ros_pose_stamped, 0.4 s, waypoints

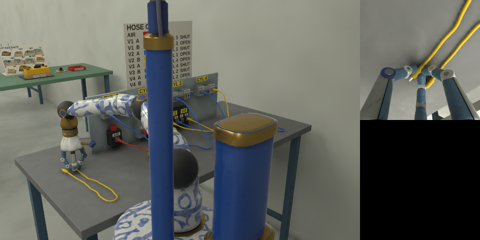R 638 64 13, 0 -1 -100, -15 99 -1, 6, tips 0 -16 145, 7 7 144, -5 7 142. Base. Camera -561 534 647, 71 -62 -33, -66 -75 0
pose: {position: {x: 0.6384, y: 0.0641, z: 0.0126}, orientation: {x: -0.077, y: 0.997, z: -0.004, w: 0.000}}
gripper: {position: 0.0064}
thumb: {thumb_x: 0.0000, thumb_y: -0.0156, thumb_z: 0.1448}
index: {index_x: 0.0070, index_y: 0.0068, index_z: 0.1435}
middle: {middle_x: -0.0048, middle_y: 0.0067, middle_z: 0.1417}
base: {forward: 0.0000, left: 0.0000, turn_left: 0.000}

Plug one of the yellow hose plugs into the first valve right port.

pose: {position: {x: 0.6380, y: 0.0665, z: 0.0154}, orientation: {x: -0.079, y: 0.997, z: 0.002, w: -0.002}}
gripper: {position: 0.0081}
thumb: {thumb_x: 0.0000, thumb_y: 0.0065, thumb_z: 0.1329}
index: {index_x: -0.0137, index_y: -0.0078, index_z: 0.1257}
middle: {middle_x: 0.0122, middle_y: -0.0073, middle_z: 0.1267}
base: {forward: 0.0000, left: 0.0001, turn_left: 0.000}
